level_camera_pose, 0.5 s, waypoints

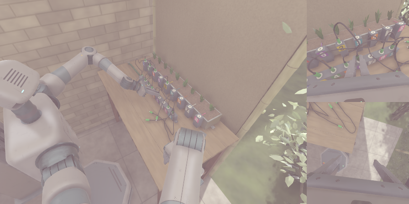R 88 625 198, 0 100 0, 59 0 -81, 128. L 20 794 837, 79 58 20, 25 0 -97, 12. Base. Camera 885, -1 73 69, 100 1 0
R522656300500600500559500419128 L505698459579558520525500403012 B500500500

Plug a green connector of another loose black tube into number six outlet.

L507699460579558520525500403000
